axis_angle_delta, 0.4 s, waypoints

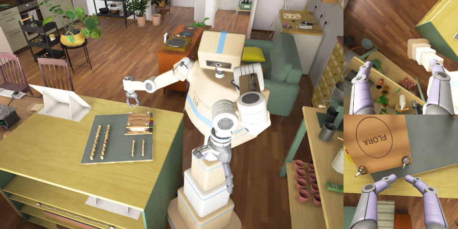R 270 -679 130, 0 0 -100, 73 -68 0, 19, tips 0 -18 146, 0 17 146. L 339 423 615, 0 0 -100, 0 -100 0, 126, tips 0 75 146, 0 -74 147. Base. Camera 677 783 1241, -35 -69 -63, -89 46 -1

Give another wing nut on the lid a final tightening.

right position: 1.4 0.7 -0.4; rotation: 0.00 -0.01 1.00 49.2; gripper: 1.9; thumb: 0.0 0.0 0.0; index: 0.0 0.0 0.0
left position: 0.0 0.0 0.0
base: 0.0 0.0 0.0
